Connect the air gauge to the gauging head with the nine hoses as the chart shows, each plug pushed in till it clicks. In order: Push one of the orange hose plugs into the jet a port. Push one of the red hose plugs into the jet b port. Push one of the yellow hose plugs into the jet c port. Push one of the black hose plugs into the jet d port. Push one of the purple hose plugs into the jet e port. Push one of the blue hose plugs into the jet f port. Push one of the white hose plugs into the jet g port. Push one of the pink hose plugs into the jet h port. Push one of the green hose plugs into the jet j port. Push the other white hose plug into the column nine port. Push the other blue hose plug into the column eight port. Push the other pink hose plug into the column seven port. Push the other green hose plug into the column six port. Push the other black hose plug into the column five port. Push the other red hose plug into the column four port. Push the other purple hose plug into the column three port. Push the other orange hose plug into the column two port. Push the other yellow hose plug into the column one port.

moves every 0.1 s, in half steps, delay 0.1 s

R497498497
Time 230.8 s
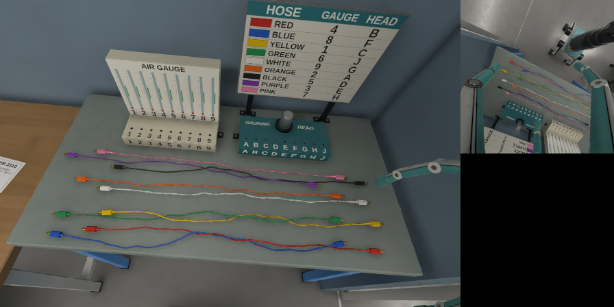C557 R574577266500600500401500511175t500404700i583548700m417548700e599525183

R497490497e494490493
R497476495e478462481
R496456493502500499500e462432475
R494440493e456416475
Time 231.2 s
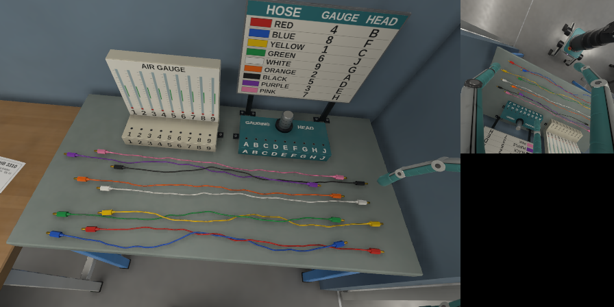C557 R574575266500600500401500511175t500404700i583548700m417548700e597523181

R497432495e456414481
R498440501e464422489
R499448502e469428492
R499458502e476434494
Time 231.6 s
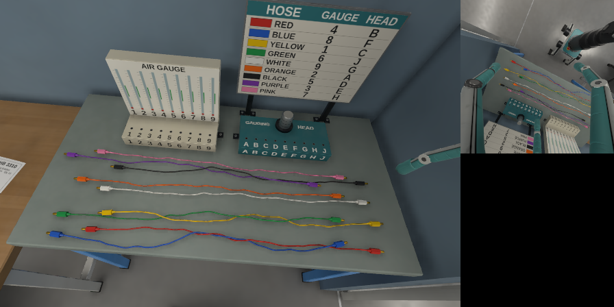C557 R574564265500600500401500511175t500404700i583548700m417548700e589507178

R498470501e485446498
R498486501500500500500
hold
hold
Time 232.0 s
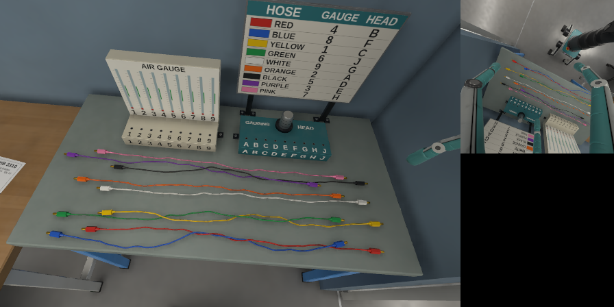C557 R574560266500600500401500511175t500404700i583548700m417548700e585497177

hold
hold
hold
B502504501
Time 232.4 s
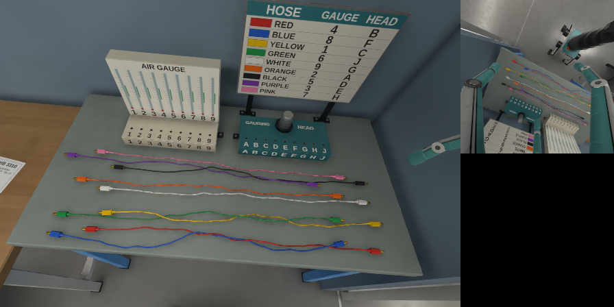C557 R574560266500600500401500511175t500404700i583548700m417548700e585497177

B508514502
B515527504
R483496505 B521539505
B526547506
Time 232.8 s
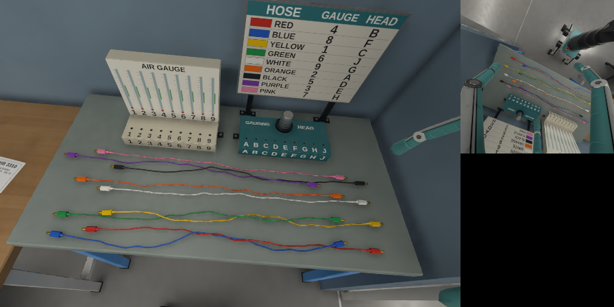C557 R568560272499600500401499510175t500404700i583548700m417548700e579497182

B527550507
B526547507
B523539506
B517528504
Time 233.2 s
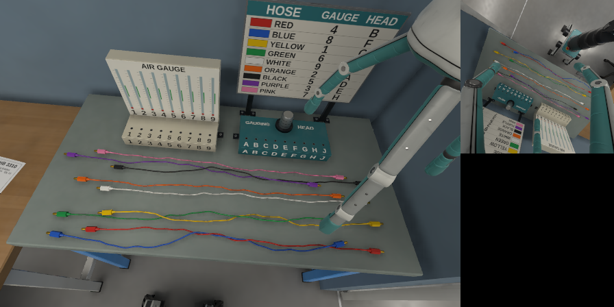C557 R541559288501600500400501508175t500404700i583548700m417548700e558496198

B509516503
hold
hold
hold
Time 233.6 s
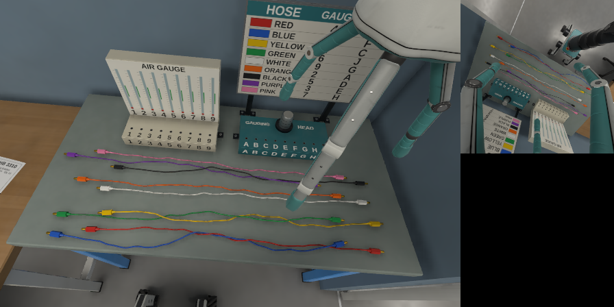C557 R536560292500600500400500507175t500404700i583548700m417548700e552498203

hold
hold
hold
hold
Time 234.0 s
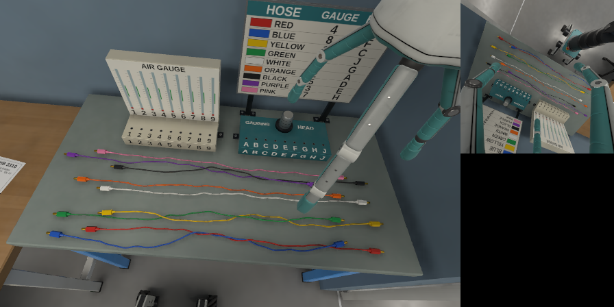C557 R538560292499600500400499507175t500404700i583548700m417548700e553497203

hold
hold
hold
Rt500506500i495497500m505497500
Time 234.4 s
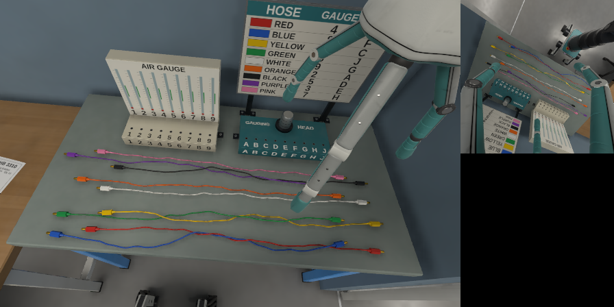C557 R537560292500600500400500507175t500404700i583548700m417548700e551497203

Rt500511501i490494502m510494502
Rt500531507i473484507m527484507
Rt500531505i473484505m527484505
Rt500532503i472484504m528484504
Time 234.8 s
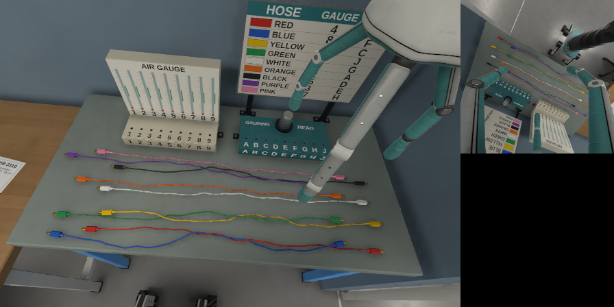C557 R537560292500600500400500508132t500428705i563536705m437536705e552497203

Rt500532500i472484500m528484500
Rt500531498i473485499m527485499
Rt500531496i477487497m523487497
Rt500530493i484491495m516491495
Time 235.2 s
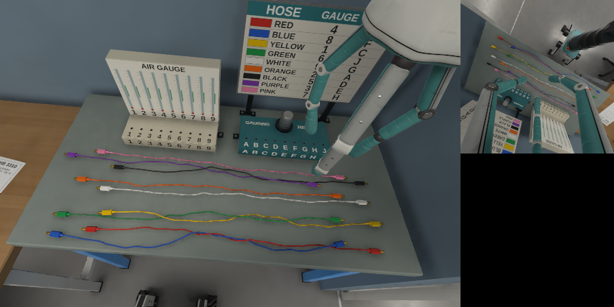C557 R537560292500600500400500508049t500471704i527516705m473516705e552497203

Rt500529491i489494495m511494495
Rt500528489
Rt500527487
Rt500526485
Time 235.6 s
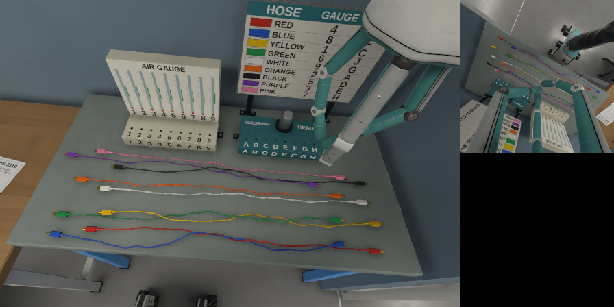C557 R537560292500600500400500508015t500511692i514508700m486508700e552497203

Rt500524483
Rt500522481
R495496497t500519481
R493496496t500513484
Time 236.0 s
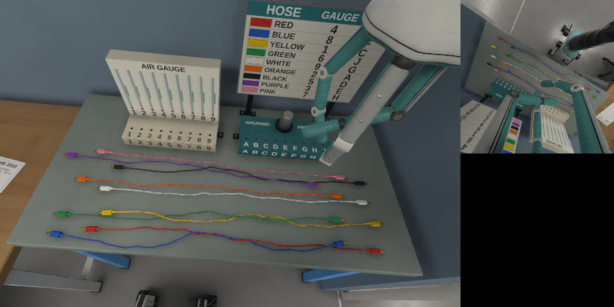C557 R537560292500600500400500508037t500543668i514508700m486508700e552497203

Rt500507489
R493496496
R495496497
hold
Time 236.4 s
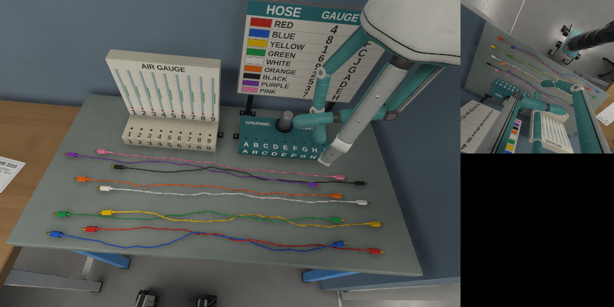C557 R537560292500600500400500508044t500553654i514508700m486508700e551497203

hold
R502502500500500498500e513510505
R511508504499498496500e525516511
R527526512501496494500e544532521
R544546521500496490500e561546531
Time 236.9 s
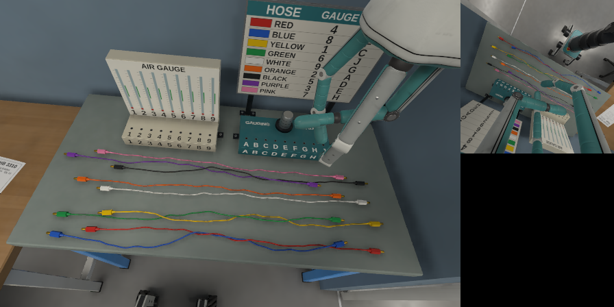C557 R538561292501600500400501507044t500553654i514508700m486508700e553498204

R559574525498494484500e582570543
R568596529500492482500e582576545
R571616531501492477500e564566537
R566626528501492477500e542548531
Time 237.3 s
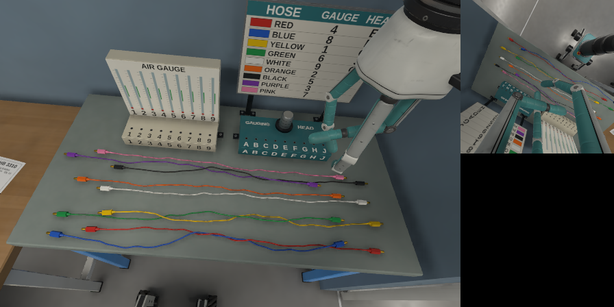C557 R550575297510600499401510503044t500553654i513508700m486508700e564507210

R559632525500490475500e528536531
R555638524500490475500
R552646523502490475500
R552650521502490475500
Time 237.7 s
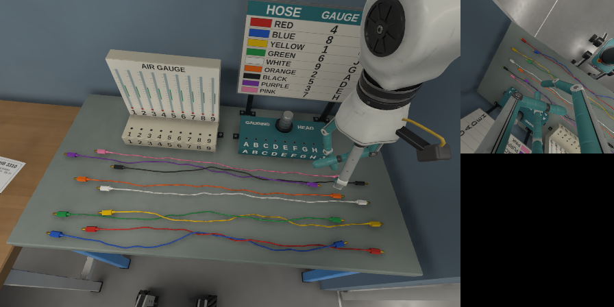C557 R562599302524597500403524497044t500553654i513508700m487508700e570514217

R550650521503490477500
R550648521503490477500e509536564
R549644524505490476500e504540571
R549642524505488476500e511556573
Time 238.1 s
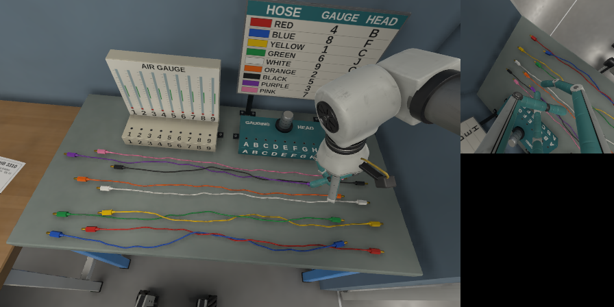C557 R572625307538593502408538492044t500553654i513508700m487508700e571519227

R549636526503490479500e517568572
R549626526504492483500
R547608524503494487500
R540586522504496491500
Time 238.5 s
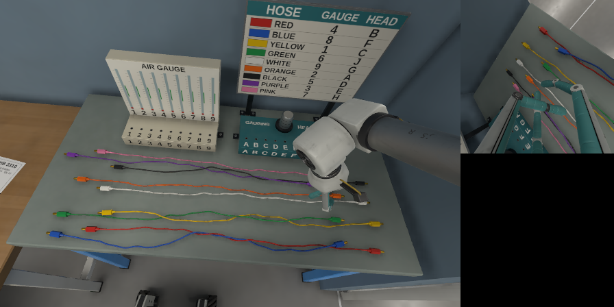C557 R582649312549587506414549488044t500553654i513508700m487508700e572528240

R526556515
R516532509
R507512503
hold
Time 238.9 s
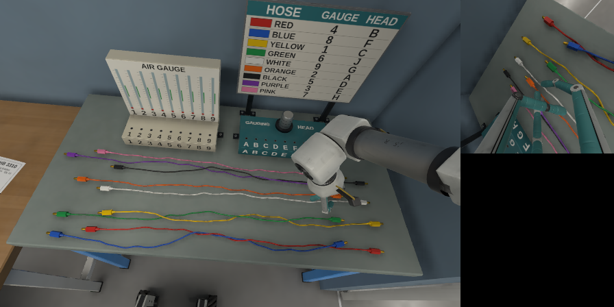C557 R587659314551586507415552488044t500553654i513508700m487508700e571535247

hold
R498498499
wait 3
R503502503500504500500
R508506508500508500500
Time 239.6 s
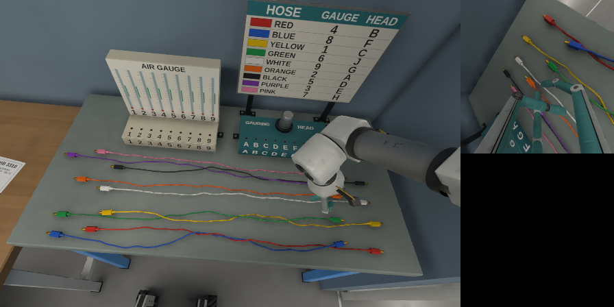C557 R588660315551586508415552488044t500553654i513508700m487508700e572535248

R519516518500516500500
R524522525500522500500
R527528529500524502500
R523528528500522502500
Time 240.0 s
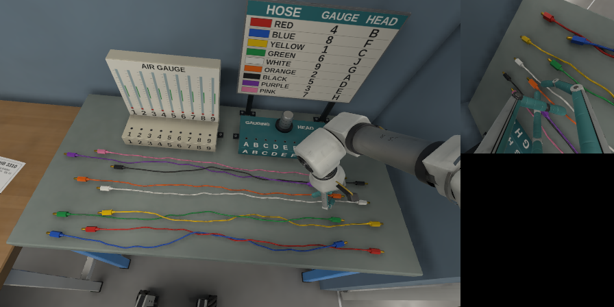C557 R591662317551586503414552494044t500553654i513508700m487508700e570538252

R517526519500516500500
R507522513
R503514512502504500500
R499508515
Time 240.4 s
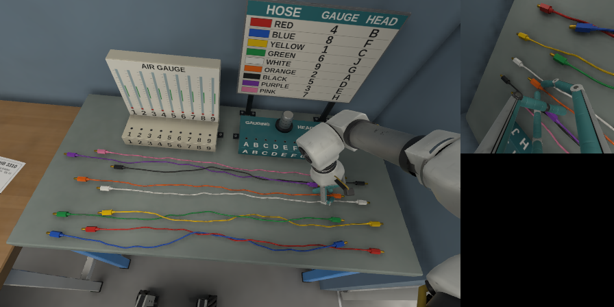C557 R594668321551586497414551504044t500553654i513508700m487508700e569544258

R499502515
R498500511
R499500502
R497502495
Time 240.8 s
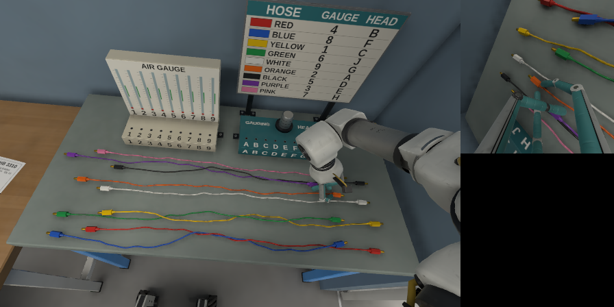C557 R595669324551586497414551505044t500553654i513508700m487508700e568546260

R496504493
R496502493
R499500494
hold
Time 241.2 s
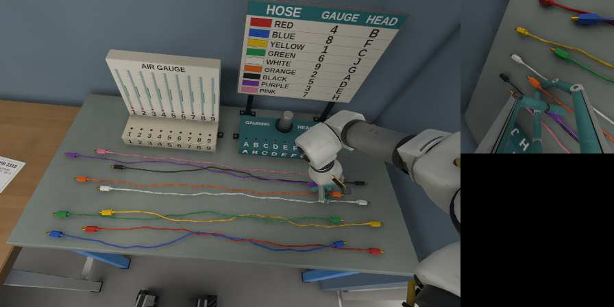C557 R594670323551586498414551505043t500553654i513508700m487508700e568546260

hold
Ri502501500
hold
Ri503501500m501501500
Ri502501501m500502500
hold
R498500499
hold
Ri499500500m500500501
Ri498501500m499500501
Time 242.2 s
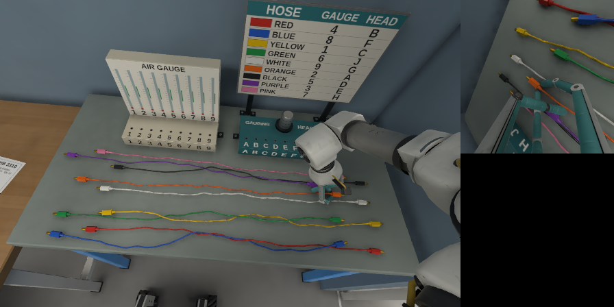C557 R594670323551586498414551505043t500553654i514507699m487508699e568546260

Ri497502500
R500500498i497503501m498502501
Ri498504501m497503501
Ri500504501m497504501
hold
Ri488492496m514493496
Ri483488494m520489494
hold
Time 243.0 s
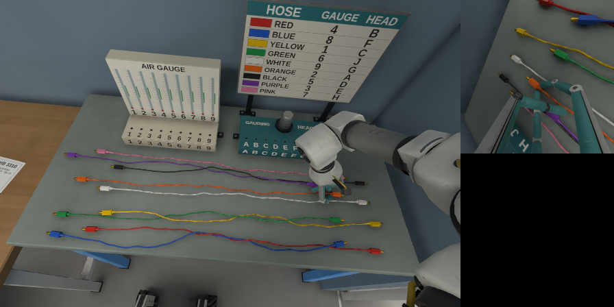C557 R595670323551586498414551505038t500553654i509506699m489506699e568546260

Ri486497496m514497496
Ri486501496m513502497
hold
Rm513499496
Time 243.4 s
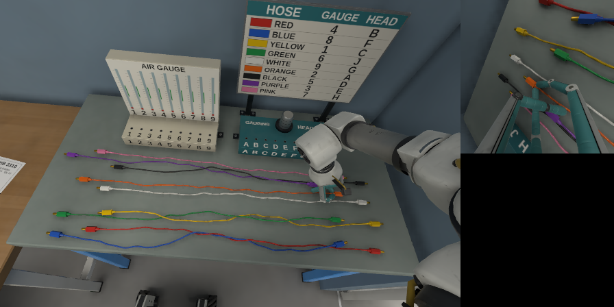C557 R595671323551586498414551505032t500553654i507500699m493500699e568546260

Ri486498495m514498495
hold
hold
R494488499
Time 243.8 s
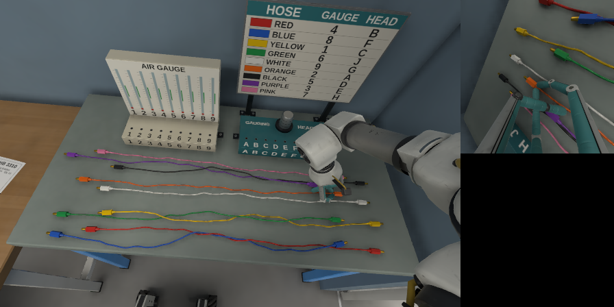C557 R595671323551586498414551505032t500553654i507501699m492501699e568546260

R490478502500500502500
R485456508500504508500
R478438513502510518500
R466418522503518532500
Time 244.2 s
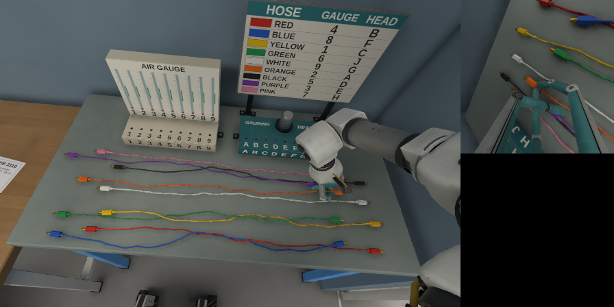C557 R593668324549587497413549505032t500553654i507501699m492501699e568545259

R455408529507526548500
R447408535510532559500
R439418539513536567500e544536459
R428430543520538569500e543546465
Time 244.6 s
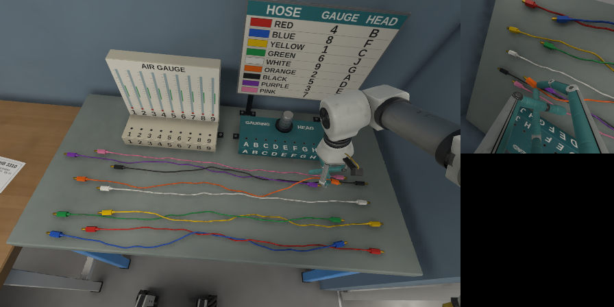C557 R585654329526596495405526519032t500553654i507501699m492501699e573543251

R418442546524540570500e544552461
R410454547529542571500
R405466549533542570500
R403480551537540570500e542556449
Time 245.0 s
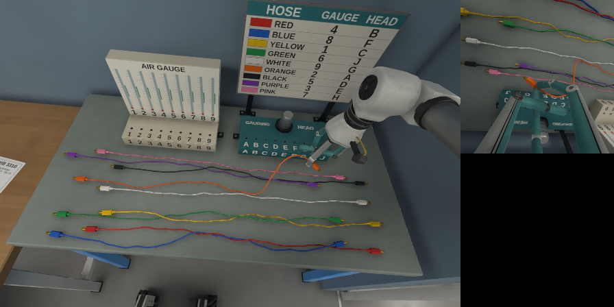C557 R571644336489599505409488540032t500553654i507501699m492501699e581551244

R401492552540538565500e536548451
R399504552543538562500e533550449
R397514553546538559500e529560458
R411522549542536550500e525568467
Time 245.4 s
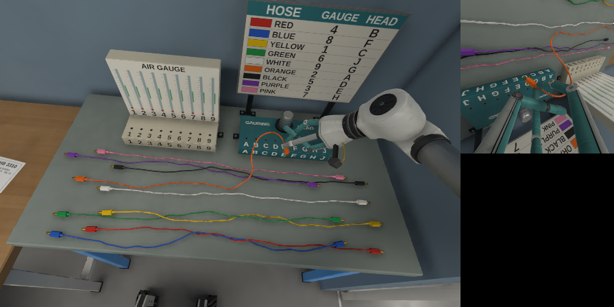C557 R550640349453581536438441551032t500553654i507501699m493501699e587558236

R426526544536530539500e518568481
R437526539529524528500e507556496
R448526533521516520500e499534513
R455526529515512513500e491512525
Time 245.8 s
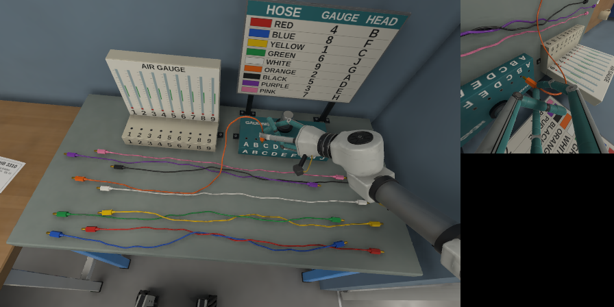C557 R535642360443556561466417544032t500553654i507501699m493501699e590568233

R461526526510508508500e487500534
R468526522e484496537
R474522520502504501500e482492537
R483516514e488494527
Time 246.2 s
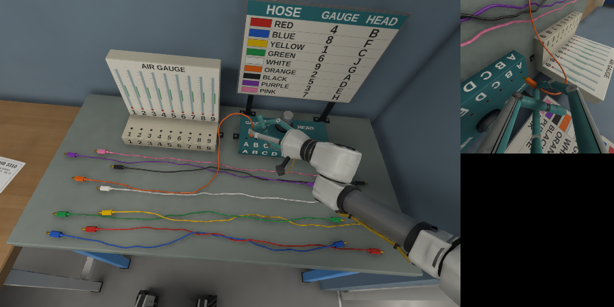C557 R529646366443548567473412540032t500553654i507501699m493501699e588568238

R488508509e492494518
R495502503501502498500e493492512
Re494492510
hold
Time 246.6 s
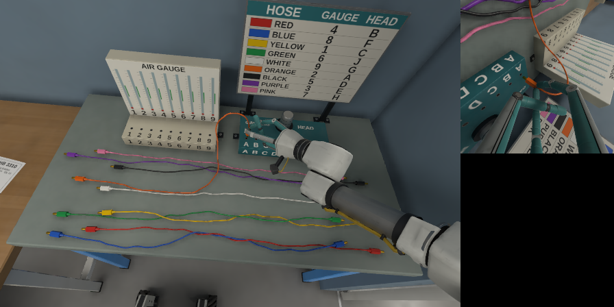C557 R527649368444547568474412539032t500553654i507501699m493501699e586567242

hold
hold
R496504493504500501500e499500502
R495510489509500502500e497500505
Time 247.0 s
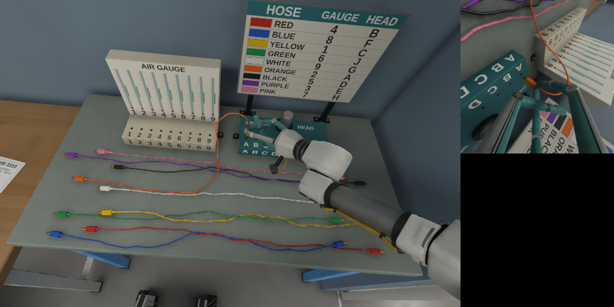C557 R527649369444547568473412539032t500553654i507501699m493501699e586566242

R496512491509500502500e496502509
R496510499e491494514
R495506503e488494521
R495508503e490490517
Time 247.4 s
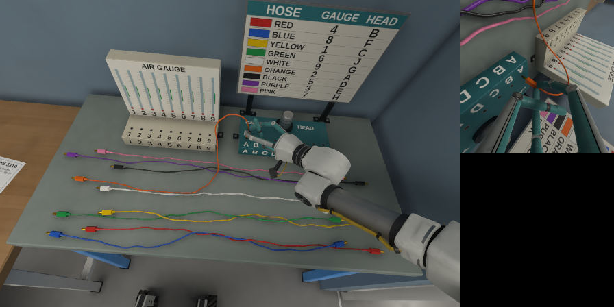C557 R526650368444543570475410535032t500553654i507501699m493501699e586566242

R496504501e490490517
R499510494e490492517
R499508494e491492514
Re491494514
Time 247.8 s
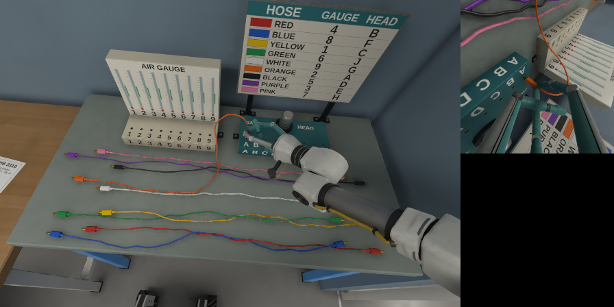C557 R526652368444543570474410535032t500553654i507501699m493502699e584565245

R497504497
R497504497
hold
hold
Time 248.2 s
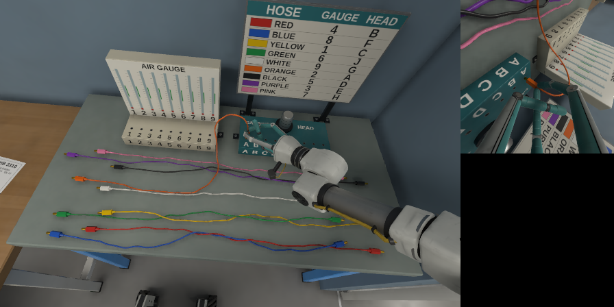C557 R526652368444543570475410535033t500553654i507502699m493503699e583564246

R497504495492500494500e486476518
R497508495487500487500e473450527
R497512495481500482500
R499518494481500480500
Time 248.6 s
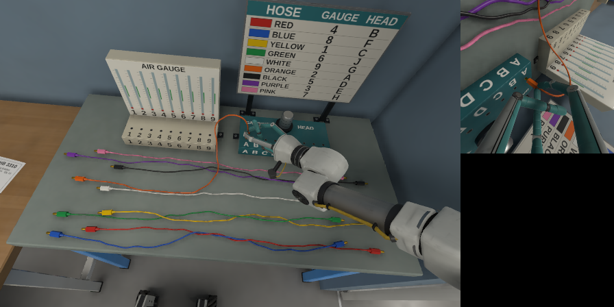C557 R526653368445547569472412538033t500553654i507503699m493504699e582560247

R501524494
R502528491
R502534491
R502536491495502497500
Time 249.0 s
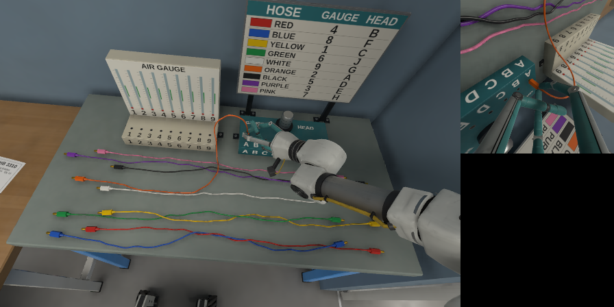C557 R527655367449556565465417543037t500553654i507508699m492508700e578555251

R502534491i486488494m514487494
R504530491i486488494m514487494
R504530491
R502524491m515488494
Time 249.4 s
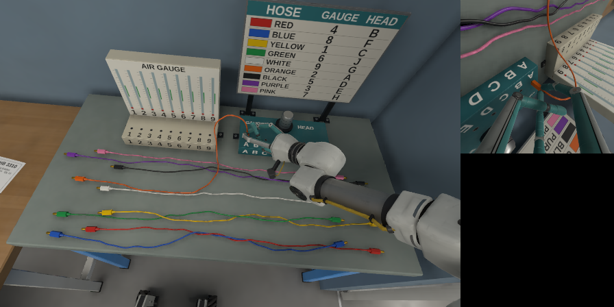C557 R527657367449556566465417543041t500553654i507511699m492511700e579557250

R502522491m514487494
hold
hold
R497508497
R492496502
